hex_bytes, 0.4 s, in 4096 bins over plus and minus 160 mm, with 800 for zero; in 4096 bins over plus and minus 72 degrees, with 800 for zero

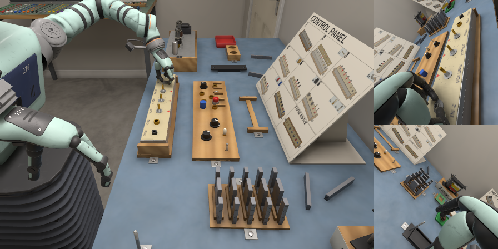R -163 261 246, -1 100 0, 100 1 -1, 81, tips 13 -10 103, 18 89 104, 3 90 105. L -81 417 819, -1 100 -4, -73 2 69, 7, tips 14 -24 91, 15 -51 92, 6 -37 54. Base. Camera 457, -1 59 81, 100 1 0

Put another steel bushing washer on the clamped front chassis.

800800800800800800000800800800800800800800800800804800829800800800FFF800800800800800800800800800800800800
